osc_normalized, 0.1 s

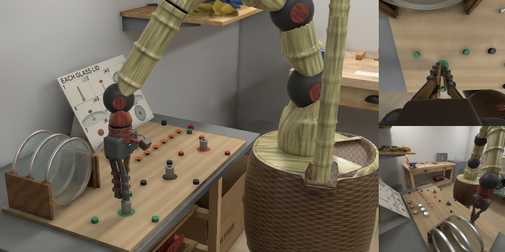R 500 253 78, -1 0 -100, -17 -98 0, 4. Base. Camera -52 1391 772, 28 -89 -37, -95 -30 1

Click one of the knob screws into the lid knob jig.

[0.002, 0.002, 0.001, 0.000, 0.000, 0.000, 0.76, 0.000, 0.000, 0.000]
